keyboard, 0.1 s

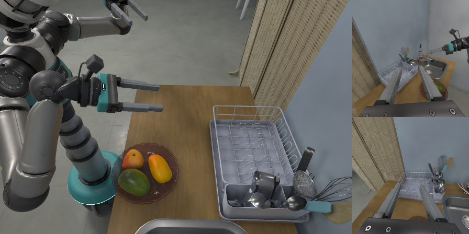R -44 365 388, 90 35 26, 19 23 -96, 51. L -118 297 674, 64 23 -73, -75 0 -66, 47. Camera 767, 1 75 66, 100 -1 0

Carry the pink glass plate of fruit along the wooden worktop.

R> a6 f17 s9 i2 q1 j2 x33 L> d3 f21 s6 k1 j4 x29
